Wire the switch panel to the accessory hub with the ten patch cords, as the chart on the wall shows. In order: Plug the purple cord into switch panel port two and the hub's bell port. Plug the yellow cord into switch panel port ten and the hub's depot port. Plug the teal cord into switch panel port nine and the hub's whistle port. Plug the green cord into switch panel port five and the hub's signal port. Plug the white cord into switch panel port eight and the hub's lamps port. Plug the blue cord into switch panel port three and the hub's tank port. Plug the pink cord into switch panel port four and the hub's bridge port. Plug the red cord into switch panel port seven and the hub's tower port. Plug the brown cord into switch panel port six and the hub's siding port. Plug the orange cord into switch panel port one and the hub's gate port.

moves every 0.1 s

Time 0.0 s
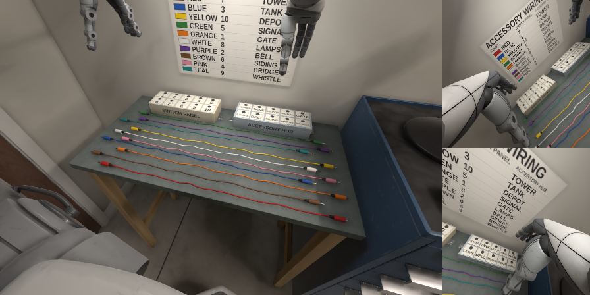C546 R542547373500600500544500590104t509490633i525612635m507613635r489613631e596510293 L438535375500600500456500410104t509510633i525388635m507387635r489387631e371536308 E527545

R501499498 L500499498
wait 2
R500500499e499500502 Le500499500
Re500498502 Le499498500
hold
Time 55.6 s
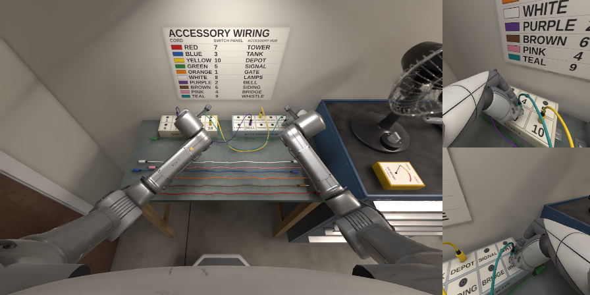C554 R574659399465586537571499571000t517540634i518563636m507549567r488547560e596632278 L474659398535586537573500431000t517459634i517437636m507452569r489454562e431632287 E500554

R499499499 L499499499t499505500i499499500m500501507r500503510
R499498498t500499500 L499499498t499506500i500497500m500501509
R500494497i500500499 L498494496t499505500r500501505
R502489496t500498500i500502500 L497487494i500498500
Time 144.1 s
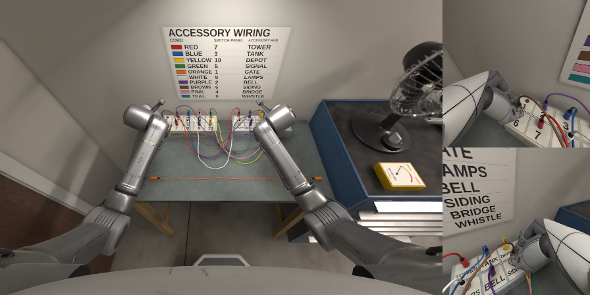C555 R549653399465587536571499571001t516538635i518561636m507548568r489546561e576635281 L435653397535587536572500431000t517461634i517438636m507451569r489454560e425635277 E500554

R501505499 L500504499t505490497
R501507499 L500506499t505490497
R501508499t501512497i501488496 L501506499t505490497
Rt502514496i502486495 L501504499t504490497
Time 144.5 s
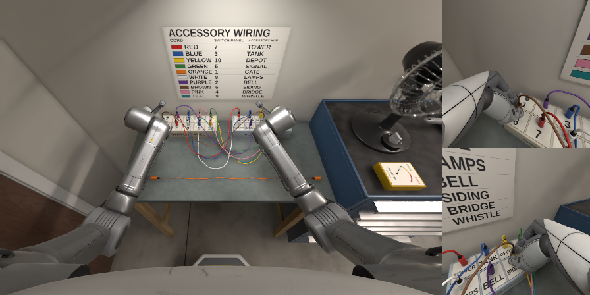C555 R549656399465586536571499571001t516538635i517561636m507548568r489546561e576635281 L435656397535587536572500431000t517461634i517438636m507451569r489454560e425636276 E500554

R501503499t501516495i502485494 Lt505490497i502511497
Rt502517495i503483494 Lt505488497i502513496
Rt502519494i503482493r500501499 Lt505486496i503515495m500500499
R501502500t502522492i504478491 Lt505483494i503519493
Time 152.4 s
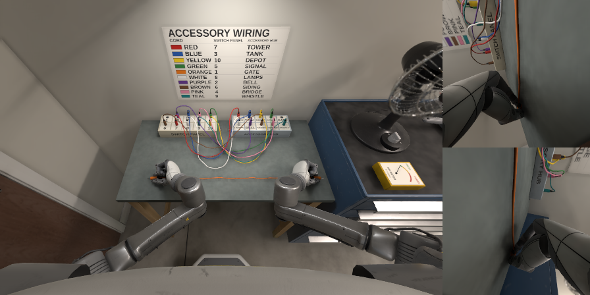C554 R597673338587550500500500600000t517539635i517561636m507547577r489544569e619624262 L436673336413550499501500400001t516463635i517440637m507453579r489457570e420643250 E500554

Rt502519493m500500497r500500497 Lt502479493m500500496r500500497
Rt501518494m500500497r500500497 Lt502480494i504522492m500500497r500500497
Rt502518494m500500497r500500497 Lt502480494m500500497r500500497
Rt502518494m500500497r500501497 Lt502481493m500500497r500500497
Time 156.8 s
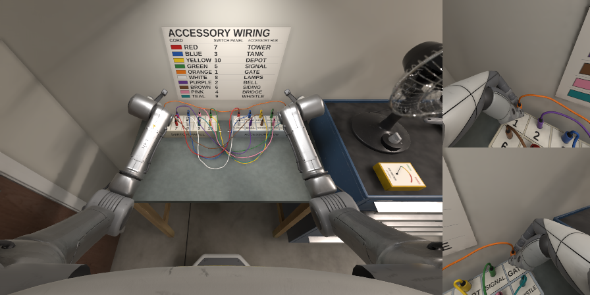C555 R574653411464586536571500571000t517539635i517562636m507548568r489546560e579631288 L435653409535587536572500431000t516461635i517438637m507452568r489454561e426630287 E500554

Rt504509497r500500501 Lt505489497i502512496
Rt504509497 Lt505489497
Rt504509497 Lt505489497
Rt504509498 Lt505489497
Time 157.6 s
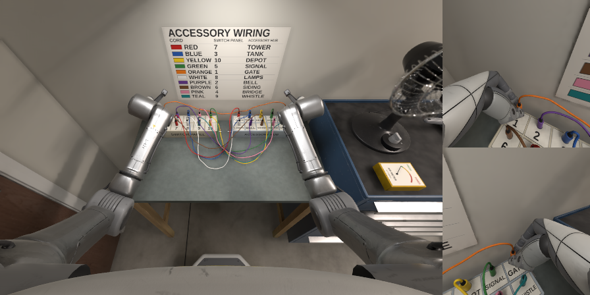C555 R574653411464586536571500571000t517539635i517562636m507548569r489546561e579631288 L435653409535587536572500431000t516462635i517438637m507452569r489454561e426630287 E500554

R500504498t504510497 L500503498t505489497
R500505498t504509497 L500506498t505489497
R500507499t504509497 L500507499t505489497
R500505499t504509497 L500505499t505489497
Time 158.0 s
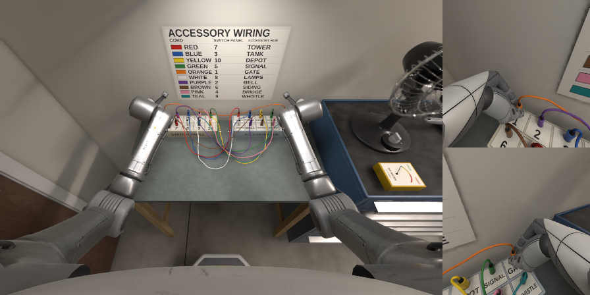C555 R574656411464586536571500571000t517539634i517562636m507548569r489546561e579631287 L435656409535587536572500431000t516462635i517439637m507452569r489454561e427631286 E500554

Rt504510498 Lt505488496i502512496
Rt505511497i502488496 Lt505486496i502514496
R499501499t505513496i502486495m500500499r500500499 Lt505484495i502516494r500500499
Rt505515495i502484494 Lt505483494i503519493m500500499
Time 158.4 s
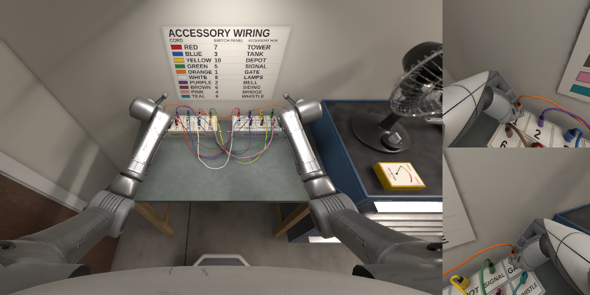C555 R574656411464586536571500571000t517539635i518562636m507548568r489546561e578631288 L435656409535587536572500431000t517461635i517438637m507452569r489454561e427631287 E500554

Rt505517494i502482493 Lt506481494i504521492
Rt505518494i503482493 Lt506480493i504521492
Rt506521493i504479492 Lt506478492i504523491
R500501499t506530487i506470486m500500501 L500502499t507469486i505533484m500500501r500500501
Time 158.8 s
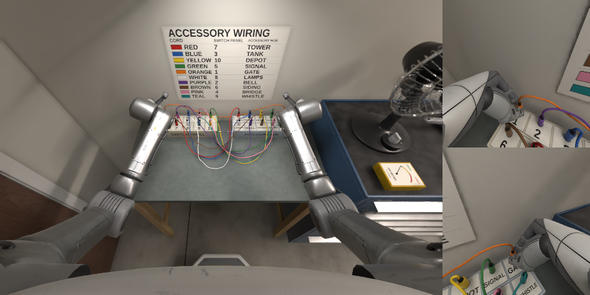C555 R574656411464586536571500571000t517539635i519562636m507548568r489546560e578631287 L435656409535587536572500431000t517461635i519439637m507452568r489454560e427631287 E500554

R500502499t507534484i507466482 L500503499t507465483i505537480
R500505499t507534484i506465481 L500505499
R500507499i507465482m500501499 L501508499m500500499r500499499
R499510499 L501510499t504465483
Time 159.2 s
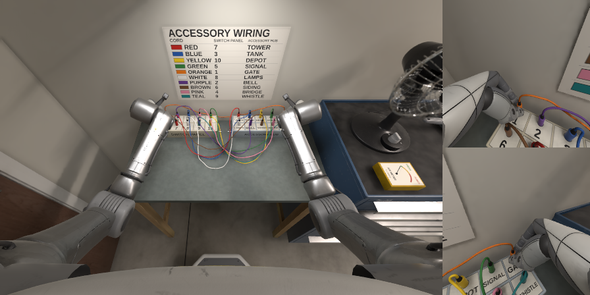C555 R574657411464586536571500571000t517540634i517561636m507548568r489546560e578632288 L435657410535586536572500431000t517460634i518439637m507452568r489454561e427631287 E500554

R499510499 L501511498t504466483
R499512499 L501514498t504466483
R499514499 L501515499t504466484
L501514499t504466484
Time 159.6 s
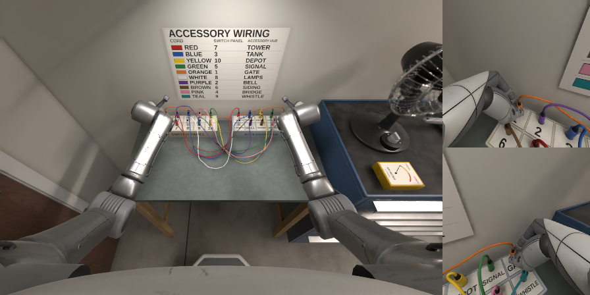C554 R574659412464586537571499571000t517540634i517561636m507549568r489546560e578632288 L435659410535586537572501431000t517460634i518439637m507452568r489453560e428631287 E500554

R499510499 L501511499t504465484
Lt504466484
Rt504533484 Lt504466484
Rt503529487i506469485 Lt504466484
R499505499t501512496i502486495 L501506499t503472488i505531485m500500502r500501502
R500500499t500499500i499500500 L500500499t501487495i502514494m500503504r500502505
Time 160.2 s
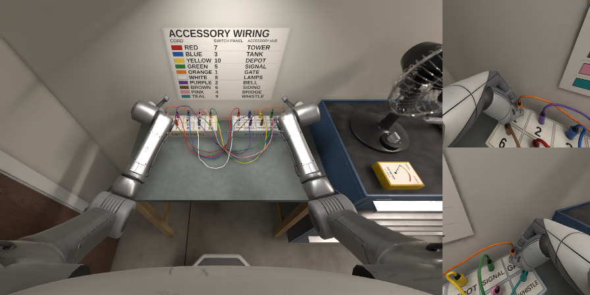C554 R574659412464586537571499571000t517541634i517562636m507549568r489546560e578632288 L435659410535586537572501431000t517460634i518439637m507452568r489453560e428631287 E500554

R500499499i500501500 L500499499t499502499i499499498m500501510r500504508
L500499498t500504500i499495499m500501506r500501506
R500494497t500500499i500501500 L499495496i499495499m500500504r500501506
R502489496t500499500i500502500 L497490495t500502501i499496500m499500502r500500504
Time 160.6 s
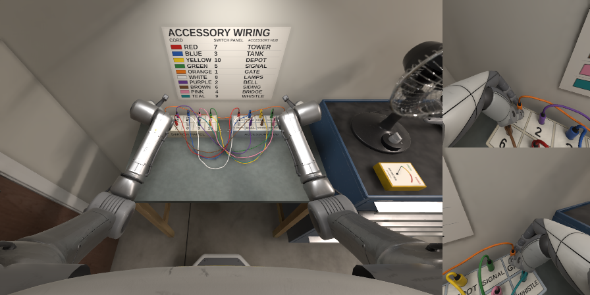C555 R574659410464586536571500571002t516538634i517564637m507549568r489546560e578632286 L435659409535587536572500431003t516464634i517436635m507453576r489456568e427631285 E500554

R505480494t499496500i499504499m500500502r500499502 L495481493t500501500i500498500m499500502
R507471491t499497500i499503499m500499503r500499505 L493471492i500500501m500500502e490497502
R508463490i500501499m500498508r500497507e512495504 L491462491m500500503e488495504
R508458490m500499505r500498507e513493506 L491457490i500501500e489493507
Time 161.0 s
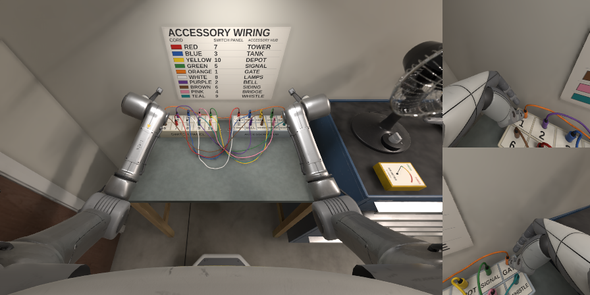C555 R577647407464586536571500571006t516535634i517567636m507548571r489545565e581631286 L432647406535587536572500431005t516465634i517434636m507454579r489456571e423631285 E500554

R506458486i500499500m500499507r500499505 L494459485e491495504
R503462479m500500506r500500503 L497464478e493499498
R502473468m500499504r500500502 L498475467e494505487
R501485459m500500502 L498486458e494511477
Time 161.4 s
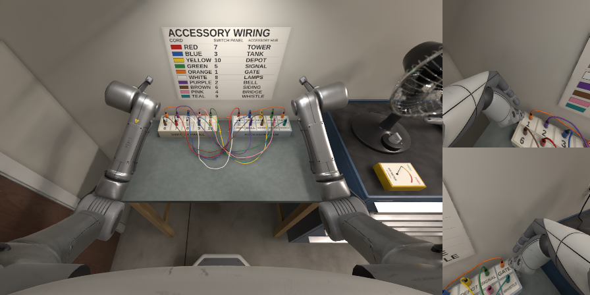C555 R579632398464586536571499571005t516535634i517566636m507547579r489543570e585632284 L430632396535586536572500431005t516465634i517434635m507453581r489456571e420631282 E500554

R501493454 L498492453e495513472
R501495455 L497495454e495512471
R501497461 L498497461e496510474
R501498468 L498498468e497507479
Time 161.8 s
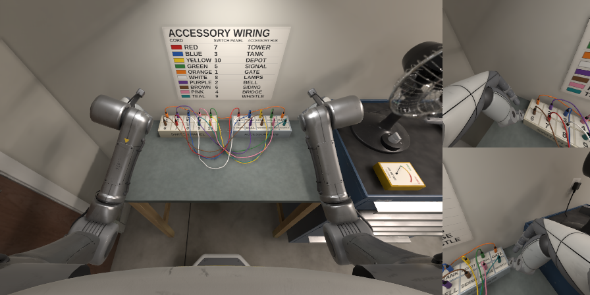C555 R580629381465586537571499571005t516535634i517566636m507547580r489543571e587637272 L430629378534586537572500431005t516465634i517434635m507453581r489456571e418637270 E500554

R500499478 L499499478e498505486
R500500486 L499500486e499503492
R500500493 L500500493e499501497
hold
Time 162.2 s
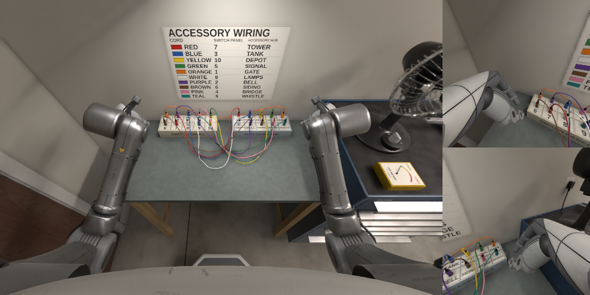C555 R580629374464586536571500571005t516535634i517566636m507547580r489543571e587639267 L430629372535586536572500431005t516465634i517434635m507453581r489456571e418638265 E500554

hold
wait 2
R500499498 L499499498
hold
hold
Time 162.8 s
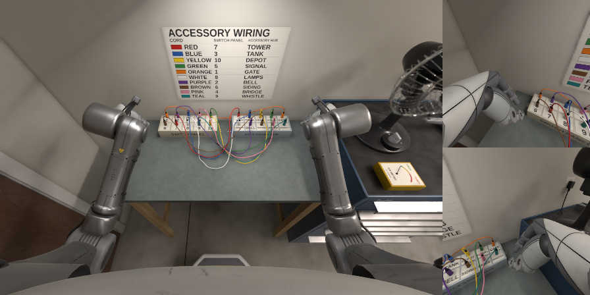C555 R580629374464586536571500571005t516535634i517566636m507547580r489543571e587639266 L429629371535587536572500431005t516465634i517434635m507453581r489456571e417638265 E500554

L500500499
hold
hold
hold
hold
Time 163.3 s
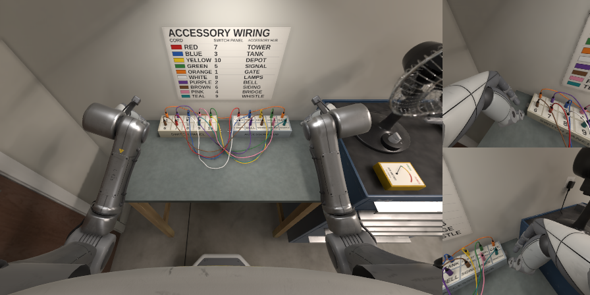C555 R580629374464586536571500571005t516535634i517566636m507547580r489543571e587639266 L429629371535587536572500431005t516465634i517434635m507453581r489456571e417638265 E500554

hold
hold
hold
hold
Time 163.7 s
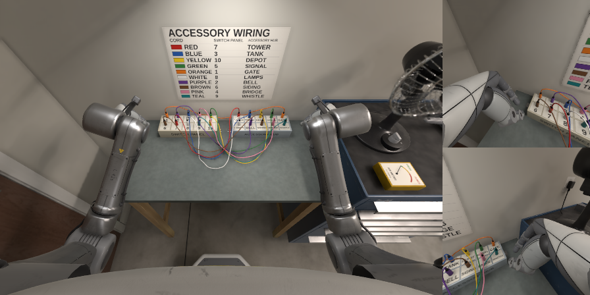C555 R580629374464586536571500571005t516535634i517566636m507547580r489543571e587639266 L429629371535587536572500431005t516465634i517434635m507453581r489456571e417638265 E500554

done
